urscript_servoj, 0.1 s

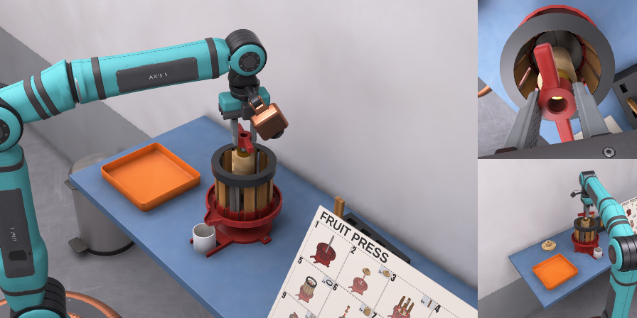R joints 8 -4 90 0 94 87, 610 -78 274, 0 0 -100, 100 -9 0, 34. Camera 114 -1301 1165, 30 75 -59, 93 -37 0
servoj([0.1391, -0.0627, 1.5623, -0.0034, 1.6405, 1.5198])
rq_move(176)

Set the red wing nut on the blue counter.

servoj([0.1381, -0.0630, 1.5573, -0.0034, 1.6449, 0.9968])
rq_move(255)
